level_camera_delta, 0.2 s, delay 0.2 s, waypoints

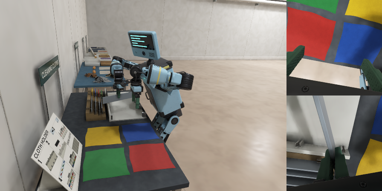R -199 549 1457, 0 100 1, 59 1 -81, 5. L -34 432 1042, 0 100 0, -24 0 97, 110. Base. Camera 743, 1 34 94, 100 -4 0

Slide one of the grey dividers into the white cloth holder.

R567504483500531500495 L500500500 B499500500
